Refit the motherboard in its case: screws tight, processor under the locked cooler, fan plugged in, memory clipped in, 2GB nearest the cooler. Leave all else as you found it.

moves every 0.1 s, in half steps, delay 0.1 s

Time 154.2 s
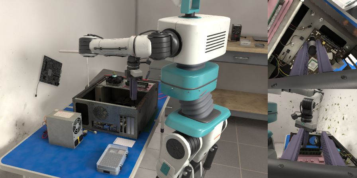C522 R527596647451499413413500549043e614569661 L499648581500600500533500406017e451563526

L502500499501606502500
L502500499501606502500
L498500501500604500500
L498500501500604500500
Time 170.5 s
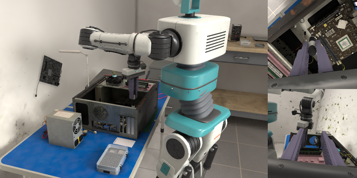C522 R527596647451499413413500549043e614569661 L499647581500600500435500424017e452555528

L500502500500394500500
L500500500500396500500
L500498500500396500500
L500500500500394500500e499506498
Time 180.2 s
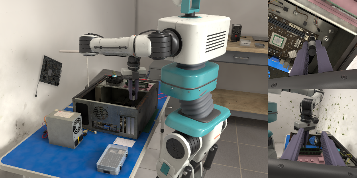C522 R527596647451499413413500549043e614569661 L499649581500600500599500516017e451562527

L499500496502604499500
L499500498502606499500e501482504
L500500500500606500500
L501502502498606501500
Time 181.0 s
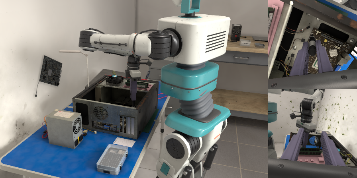C522 R527596647451499413413500549043e614569661 L499649581500600500513500401017e452557528

L498500501500606500500
L502500499501606502500
L501500502500604500500
L501500502500604500500
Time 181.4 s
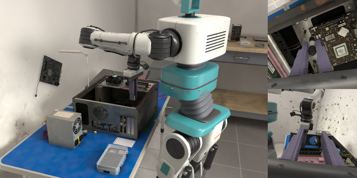C522 R527596647451499413413500549043e614569661 L499649581500600500438500422017e452554529

L499500498502606499500
L499502498502606499500e504486505
L500500500500598500500
L499500502498560501500
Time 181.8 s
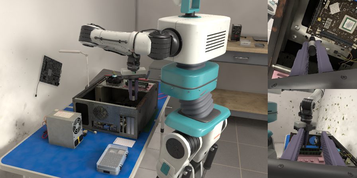C522 R527596647451499413413500549043e614569661 L499649581501600500401501490017e452552529

L498502501500520500500
L498500499
L502500499501500502500
hold
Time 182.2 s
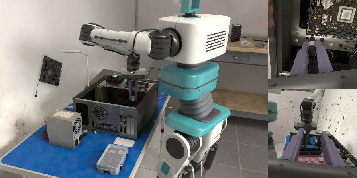C522 R527596647451499413413500549043e614569661 L499649581501600500400501507017e453551530

hold
hold
hold
hold
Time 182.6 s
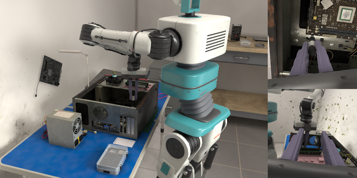C522 R527596647451499413413500549043e614569661 L499649581500600500400500507017e453551530

hold
L500494500
L500490500500494500500
L498490501500456500500
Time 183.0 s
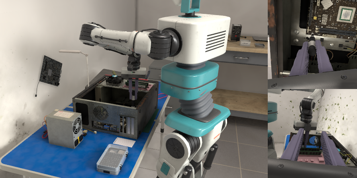C522 R527596647451499413413500549043e614569661 L499648581500600500400500507017e453551530

L500496500500416500500
L500500500500398500500
L500500500500396500500
L500500500500394500500e499506498
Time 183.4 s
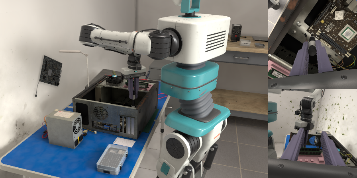C522 R527596647451499413413500549043e614569661 L499648581500600500415500447017e452552530

L500500500500394500500
L500498500500396500500
L500498500500396500500
L501500498500394500500e499504496
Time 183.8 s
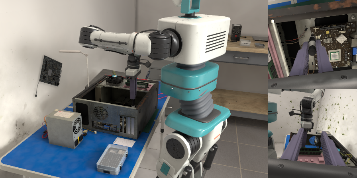C522 R527596647451499413413500549043e614569661 L499647581500600500479500402017e452554529

L500500500500394500500
L500500500500396500500
L500500500500396500500
L500500500500394500500
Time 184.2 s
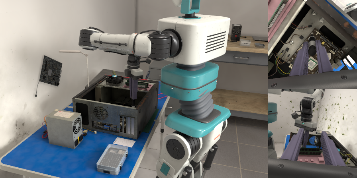C522 R527596647451499413413500549043e614569661 L499647581500600500556500417017e452556528

L498500501500394500500e499508496
L498500501500394500500
L500500500500394500500
L502500499500396500500
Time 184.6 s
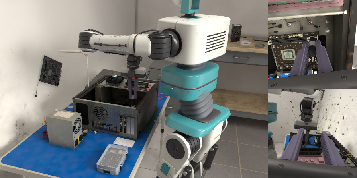C522 R527596647451499413413500549043e614569661 L499647581501600500599499483017e451558527

L500500500500396500500e502508501
L500500500500394500500
L501500502498402501500
L501500502498440501500
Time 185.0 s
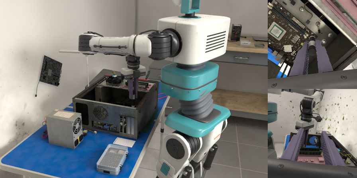C522 R527596647451499413413500549043e614569661 L499648581501600500581499558017e451560526

hold
hold
L500500500500500500500
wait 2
L501502498
L501504498
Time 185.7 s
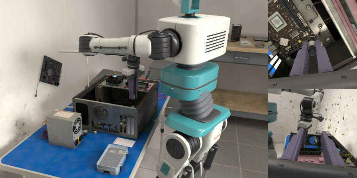C522 R527596647451499413413500549043e614569661 L499648581500600500570500572017e451562526

L500506500
L500506500
L500506500
L500506500
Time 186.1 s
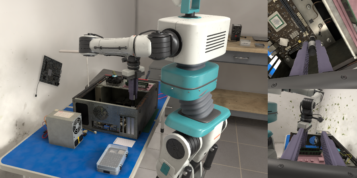C522 R527596647451499413413500549043e614569661 L499649581500600500570500572017e451562526

L500506500
hold
hold
hold
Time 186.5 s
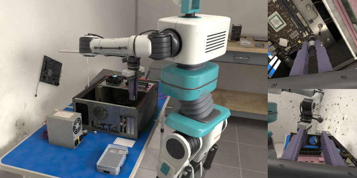C522 R527596647451499413413500549043e614569661 L499649581500600500570500571017e451563526

L501504498500544500500
L501504498500588500500
L501504498500604500500e499484502
L499504498500606500500
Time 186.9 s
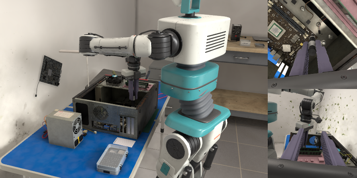C522 R527596647451499413413500549043e614569661 L499649581500600500589500546017e451562527

L499504498500608500500
L499504498500608500500
L499504498500606500500e502484506
L498504499500606500500
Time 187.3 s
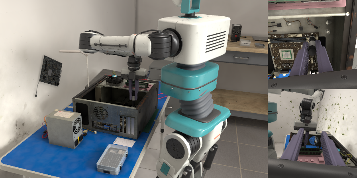C522 R527596647451499413413500549043e614569661 L500649581500600500594500467017e452559527

L498504499500606500500
L498504499500606500500
L498504501500606500500
L498506501500606500500
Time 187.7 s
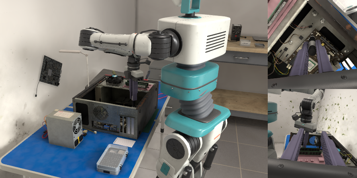C522 R527596647451499413413500549043e614569661 L499649581501600500542500409017e452556528

L500506500501606502500e505488509
L500504500501608502500
L498504501500608500500
L498506499502598499500
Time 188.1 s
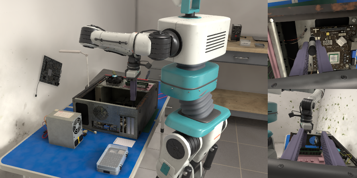C522 R527596647451499413413500549043e614569661 L499649581500600500464500407017e452553530

L499506498502562499500
hold
hold
hold
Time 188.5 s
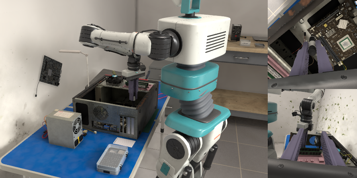C522 R527596647451499413413500549043e614569661 L499649581500600500426500433017e452553530

hold
hold
hold
hold
L498496501
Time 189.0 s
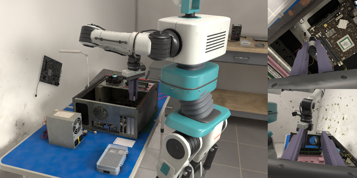C522 R527596647451499413413500549043e614569661 L499649581500600500426500433017e452553530

L500490500500494500500
L500492500500456500500e500492500
L500496500500416500500e500496500
L500498500500398500500
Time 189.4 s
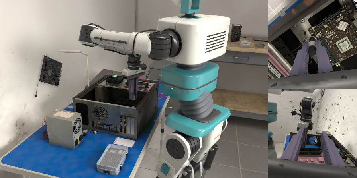C522 R527596647451499413413500549043e614569661 L499648581500600500436500423017e452552529

L500500500500396500500
L500500500500396500500
L500500500500394500500
L500500500500394500500e497506497
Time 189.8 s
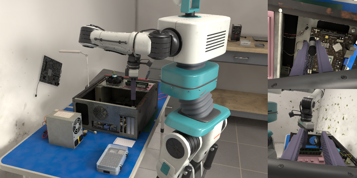C522 R527596647451499413413500549043e614569661 L499648581500600500509500400017e452554529

L498500501500394500500
L500500500500396500500
L500500500500396500500
L500500500500394500500e499506498
